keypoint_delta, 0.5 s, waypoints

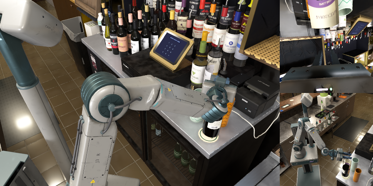R 297 517 675, 43 18 89, -90 0 43, 27. Camera 839, -3 64 77, 100 5 0

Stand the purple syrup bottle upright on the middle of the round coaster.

R500521503491499505508499497
